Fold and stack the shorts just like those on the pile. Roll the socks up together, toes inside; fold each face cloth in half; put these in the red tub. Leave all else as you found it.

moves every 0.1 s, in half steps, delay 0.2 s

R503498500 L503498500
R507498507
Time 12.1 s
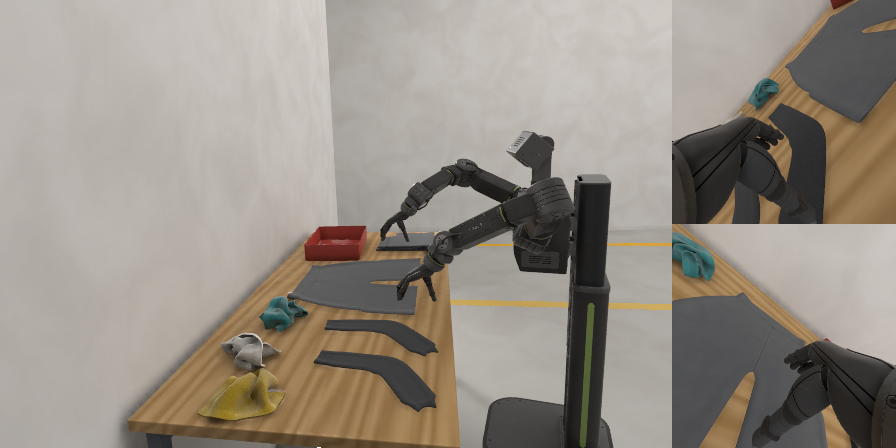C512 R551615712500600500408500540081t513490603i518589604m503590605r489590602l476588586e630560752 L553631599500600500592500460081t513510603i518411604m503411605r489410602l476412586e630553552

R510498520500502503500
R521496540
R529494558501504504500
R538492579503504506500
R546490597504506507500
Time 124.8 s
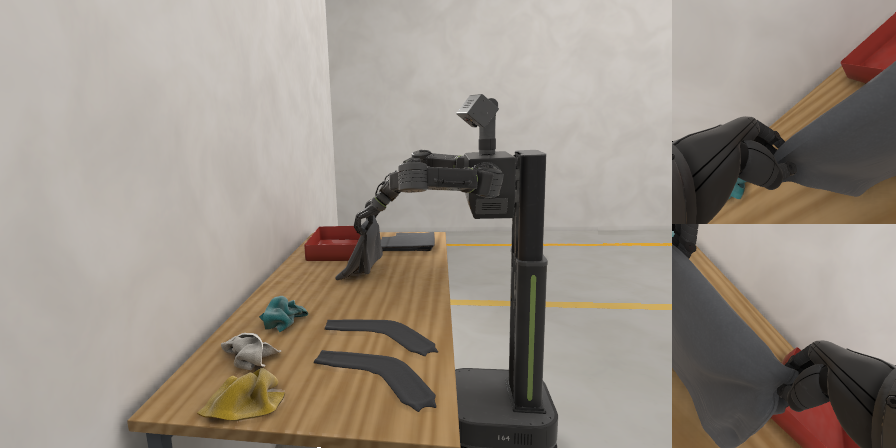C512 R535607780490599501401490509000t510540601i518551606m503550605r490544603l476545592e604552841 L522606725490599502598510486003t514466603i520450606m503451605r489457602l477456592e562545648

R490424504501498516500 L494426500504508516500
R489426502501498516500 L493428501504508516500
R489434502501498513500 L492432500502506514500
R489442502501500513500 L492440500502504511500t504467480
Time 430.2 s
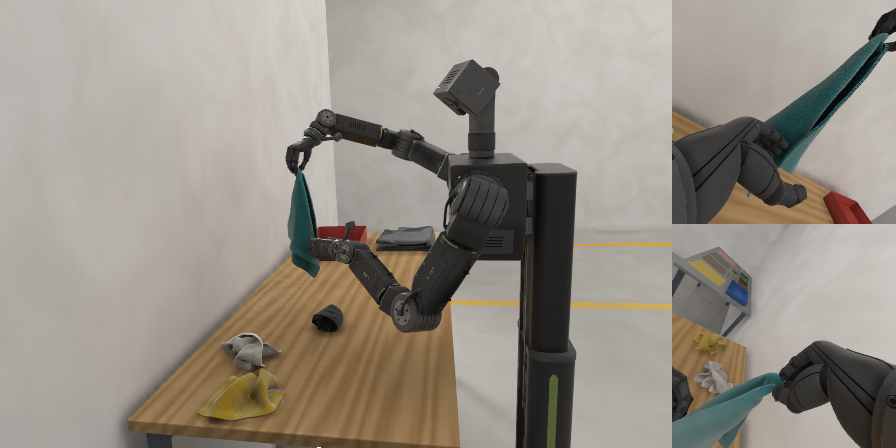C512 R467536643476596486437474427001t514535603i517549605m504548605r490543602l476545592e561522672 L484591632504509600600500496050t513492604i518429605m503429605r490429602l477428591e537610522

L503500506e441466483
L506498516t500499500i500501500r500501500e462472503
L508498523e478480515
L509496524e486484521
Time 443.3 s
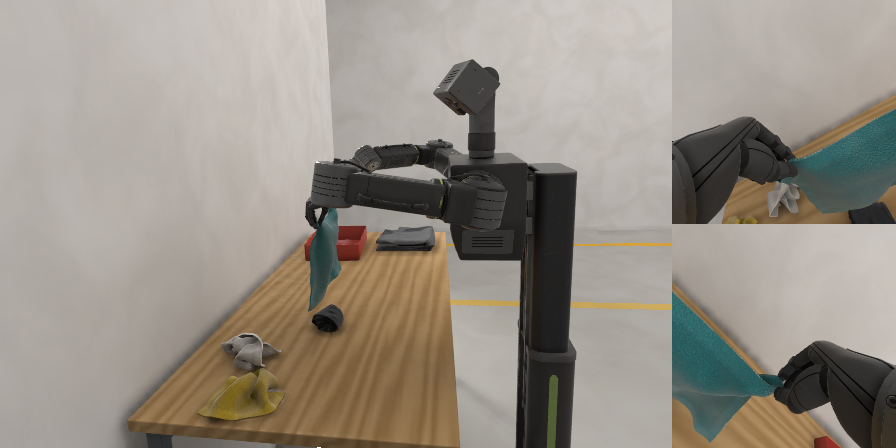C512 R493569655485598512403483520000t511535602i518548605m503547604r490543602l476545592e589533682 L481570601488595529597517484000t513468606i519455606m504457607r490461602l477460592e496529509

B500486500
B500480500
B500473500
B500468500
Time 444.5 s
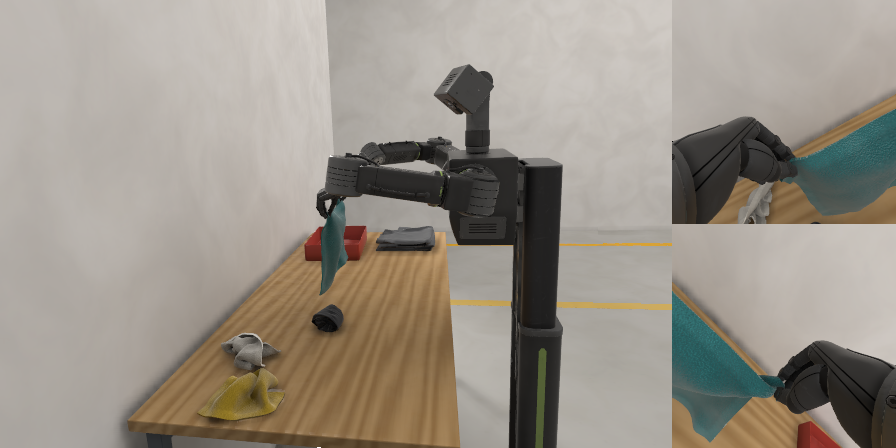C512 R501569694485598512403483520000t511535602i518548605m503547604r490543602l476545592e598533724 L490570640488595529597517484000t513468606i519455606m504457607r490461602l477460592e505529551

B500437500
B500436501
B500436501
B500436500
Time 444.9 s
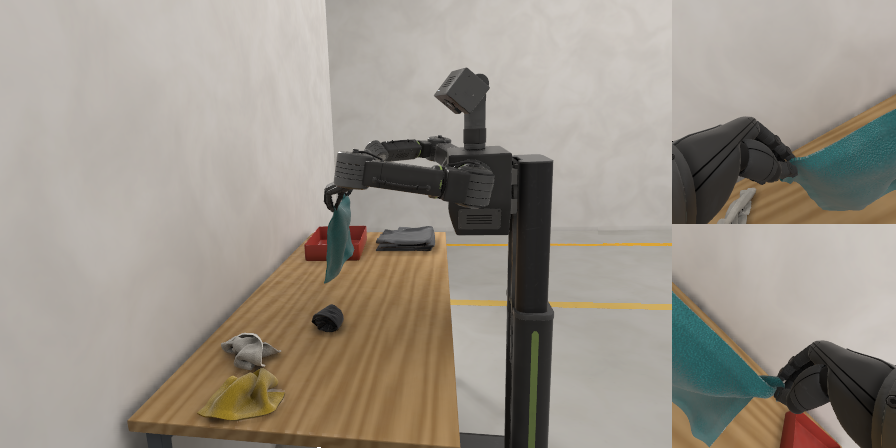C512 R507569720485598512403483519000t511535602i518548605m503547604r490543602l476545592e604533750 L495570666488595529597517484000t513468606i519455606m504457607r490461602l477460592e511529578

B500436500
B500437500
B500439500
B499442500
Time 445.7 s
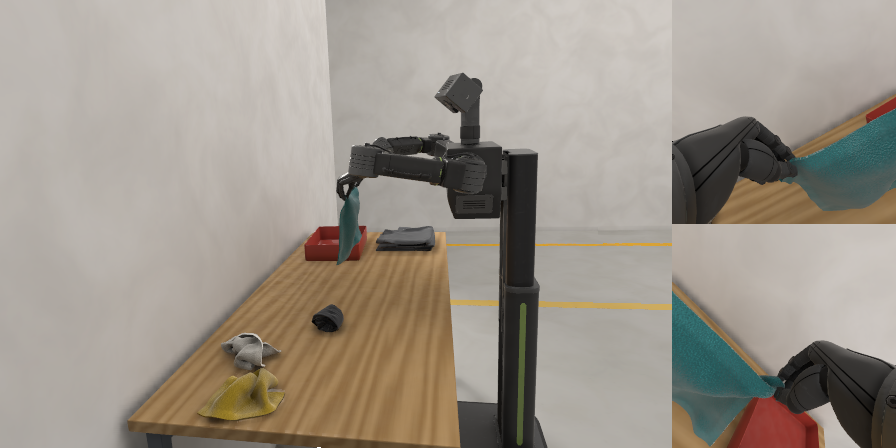C512 R518569770485598512403483519000t511535602i518548605m503547604r490543602l476545592e614533800 L507570716488595529597517484000t513468606i519455606m504457607r490461602l477460592e522529627

B500461500
B500466500
B500472500
B500477500
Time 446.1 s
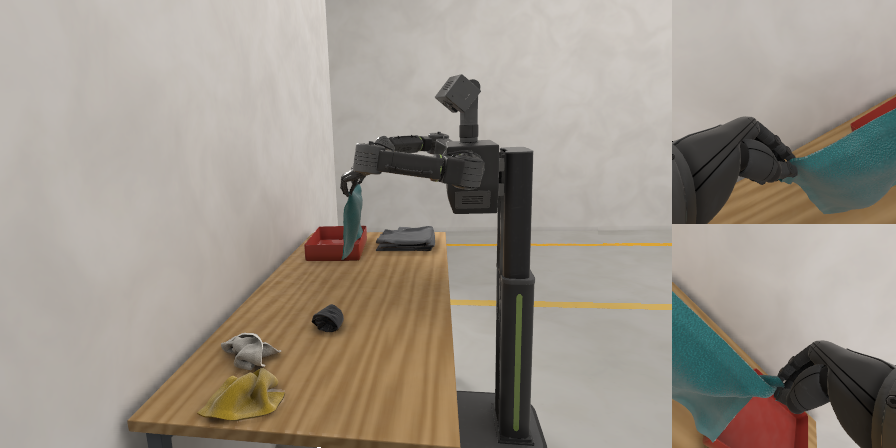C512 R522570788485598512403483519000t511535602i518548605m503547604r490543602l476545592e618533817 L510570734488595528597517484000t513468606i519455606m504457607r490461602l477460592e526529644

B500483500
B500489500
hold
hold
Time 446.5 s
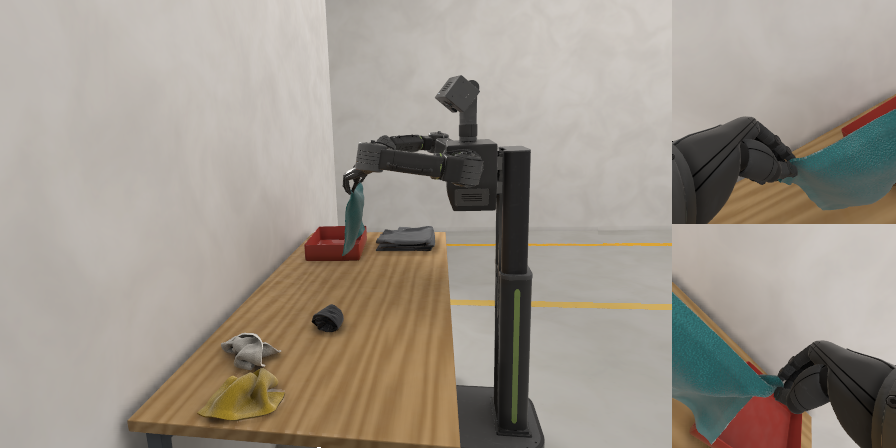C512 R524569797485598512403483519000t511535602i518548605m503547604r490543602l476545592e619533824 L512570743488595529597517484000t513468606i519455606m504457607r490461602l477460592e527529651

hold
hold
hold
hold
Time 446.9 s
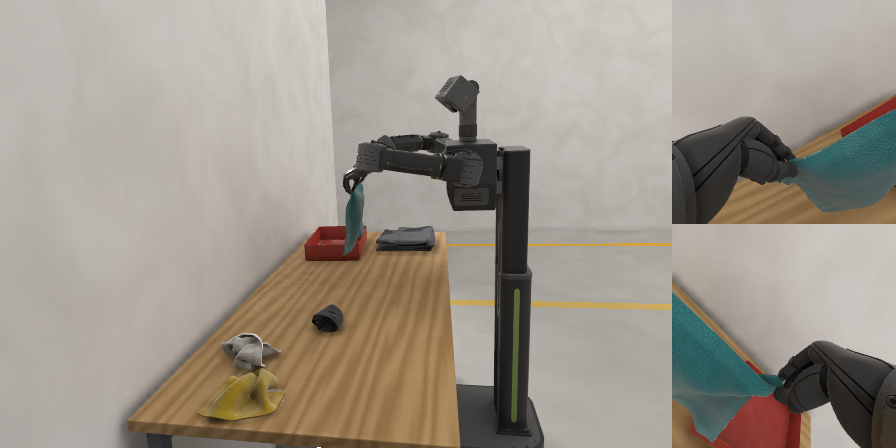C512 R524569797485598512403483519000t511535602i518548605m503547604r490543602l476545592e619533824 L512570743488595529597517484000t513468606i519455606m504457607r490461602l477460592e527529651

R497500497 L497502497
R491502490 L491504490e502490493
R482506481500498500500 L482508481500502500500e503478486
R477510478 L475510476e505472482
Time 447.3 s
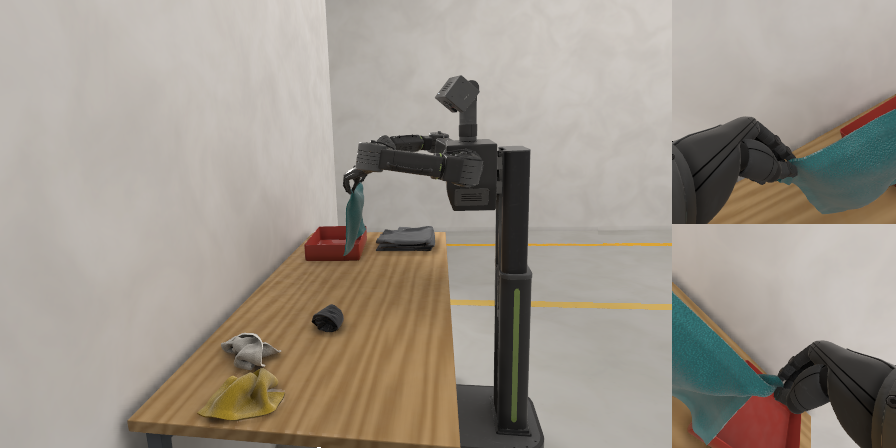C512 R524570797485598512403483519000t511535602i518548605m503547604r490543602l476545592e619533824 L512570743488595529597517484000t513468606i519455606m504457607r490461602l477460592e527529651

R468514475497498500500 L469512472499502499500e502484476
R463518472 L462516470499502499500e500496470
R457520469496498498500 L459518467497502500500
R456520467497498500500 L455520466497502500500
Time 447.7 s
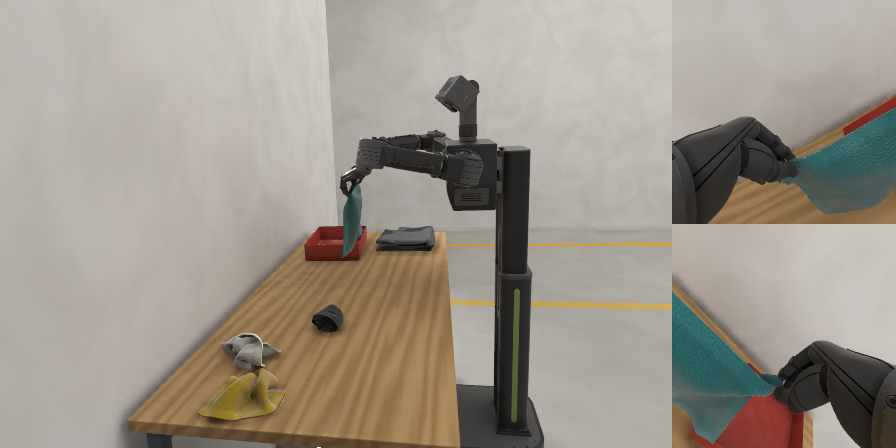C512 R519571794485598511403483519000t511535602i518548605m503547604r490543602l476545592e613531823 L508572740489595528597517483000t513468606i519455606m504457607r490461602l477460592e528526647

R456520467497498500500 L456522464497502500500
R458520466496498501500 L456520464499504499500
R458520466 L456520464
R458520466497496500500 L456520464497504500500
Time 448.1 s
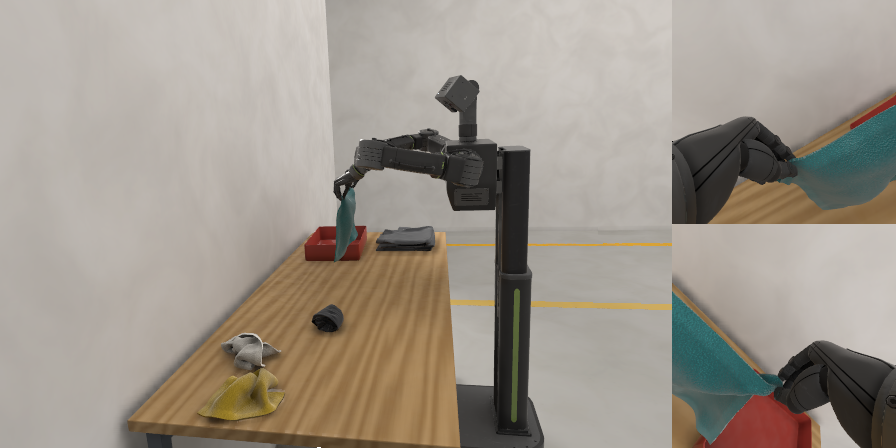C512 R512575790486599509403484518000t511535602i518548605m503547604r490543602l476545592e605529821 L501575735489596527597516482000t513468606i519455606m504457607r490461602l477460592e527528642

R456520467497496500500 L456520464
R456520467 L455520466
R456520467497498500500 L455520466499502499500
R458520466497498500500 L456520467499502499500e501512477
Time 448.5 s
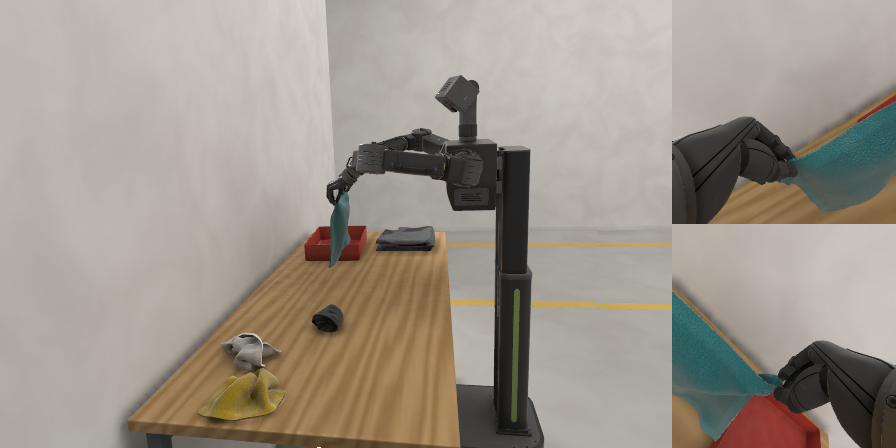C512 R505578785486599507403485516000t511535602i518548605m503547604r490543602l476545592e597528818 L494578730490596526597515479000t513467606i519455606m504457607r490461602l477460592e527530638

R458520466496498501500 L456520464e501510483
R456520467496498501500 L456520464499504501500
R457520469496498501500e449500471 L456520464
R457520469497498500500 L458520466497504500500
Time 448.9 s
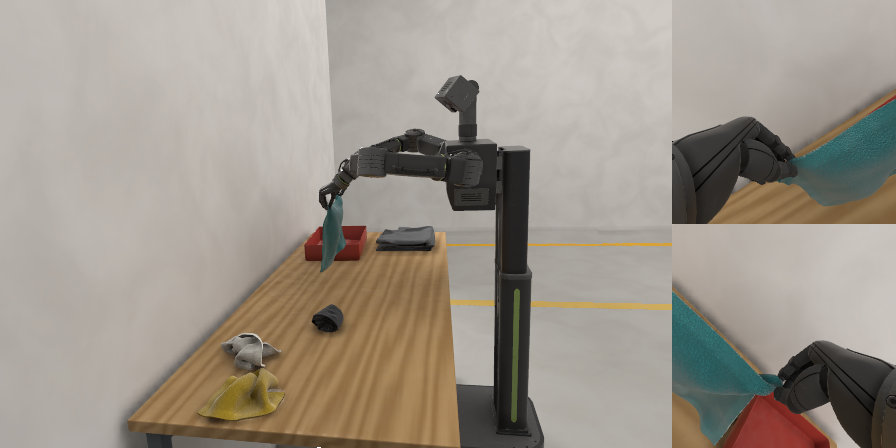C512 R498582780486599505402486516000t511535602i518548605m503547604r490543602l476545592e589528815 L486582725491596525597514478000t513467606i519455606m504457607r490461602l477460592e527532634

R462518470497496500500 L460518469
R467516473 L466516472
R474512478 L473514479
R481508485 L481510482500502500500
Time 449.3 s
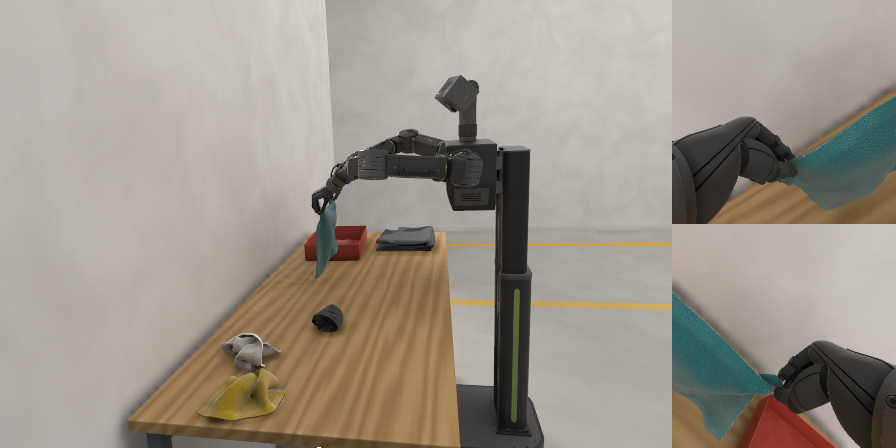C512 R491585775487599503402486515000t511535602i518548605m503547604r490543602l476545592e582528811 L479585720492597524596514476000t513467606i519455606m504457607r490461602l477460592e528534631

R488504490499500501500
L496502493
hold
L501498499
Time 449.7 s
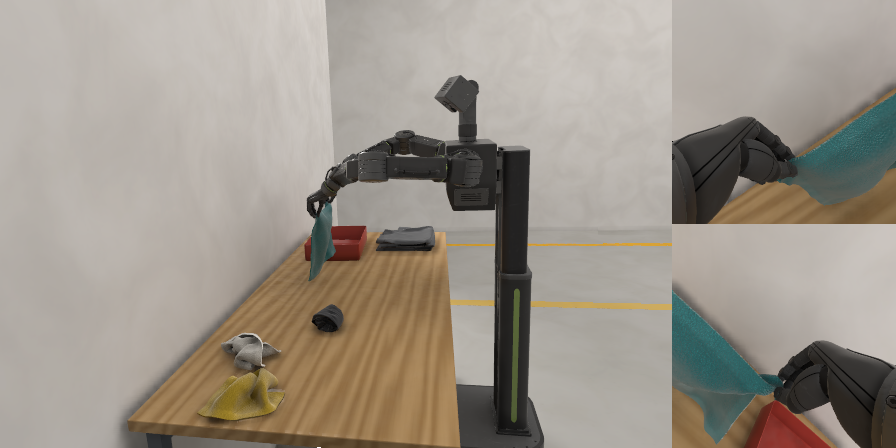C512 R488587773486599502402486514000t511535602i518548605m503547604r490543602l476545592e579529809 L476587718492597524596514475000t513467606i519455606m504457607r490461602l477460592e528535630

hold
hold
hold
hold
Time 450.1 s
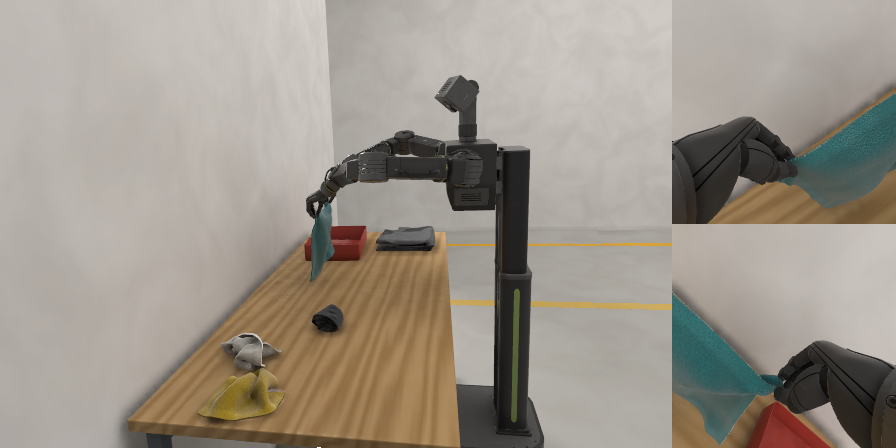C512 R487587773486599502402486514000t511535602i518548605m503547604r490543602l476545592e579529809 L476587718492597524596514475000t513467606i519455606m504457607r490461602l477460592e528535630

R503498500 L503498500
hold
hold
hold
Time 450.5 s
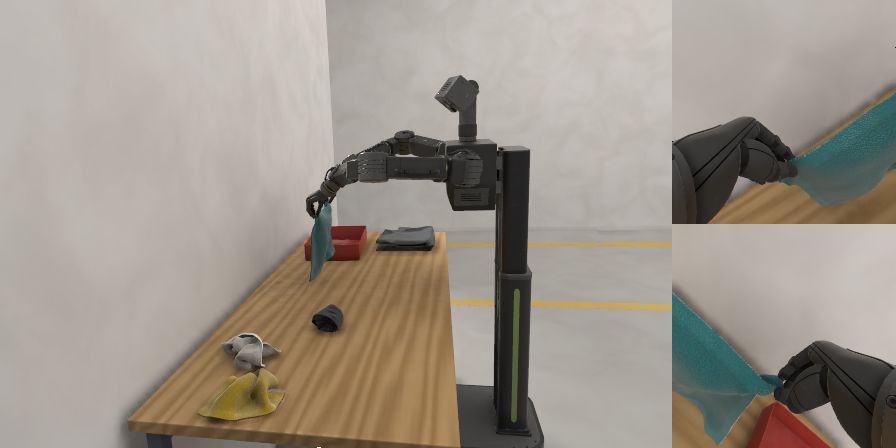C512 R487587773486599502402486514000t511535602i518548605m503547604r490543602l476545592e579529809 L476587718492597524596514475000t513467606i519455606m504457607r490461602l477460592e528535630

hold
hold
hold
hold
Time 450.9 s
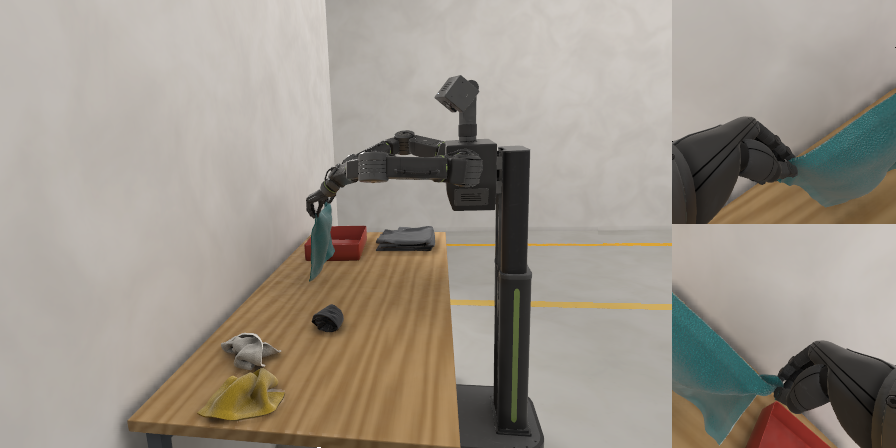C512 R487587773486599502402486514000t511535602i518548605m503547604r490543602l476545592e579529809 L476587718492597524596514475000t513467606i519455606m504457607r490461602l477460592e528535630

hold
hold
hold
hold
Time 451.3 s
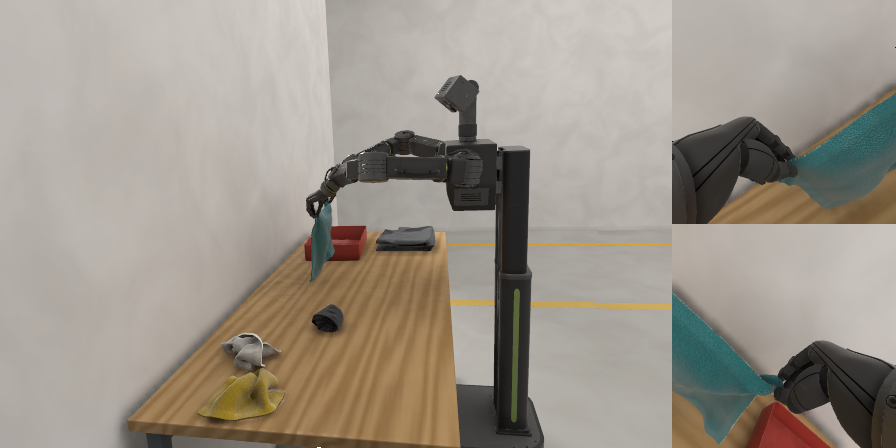C512 R487587773486599502402486514000t511535602i518548605m503547604r490543602l476545592e579529809 L476587718492597524596514475000t513467606i519455606m504457607r490461602l477460592e528535630

hold
hold
hold
hold
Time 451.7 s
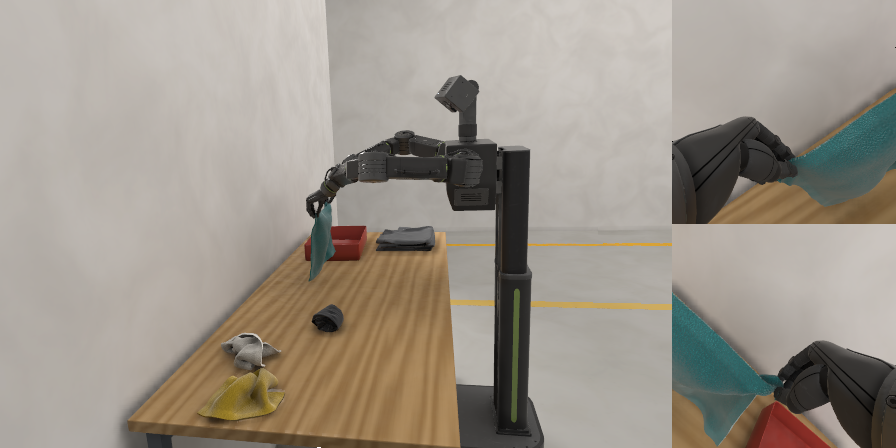C512 R487587773486599502402486514000t511535602i518548605m503547604r490543602l476545592e579529809 L476587718492597524596514475000t513467606i519455606m504457607r490461602l477460592e528535630

hold
hold
hold
R504504499 L504504499
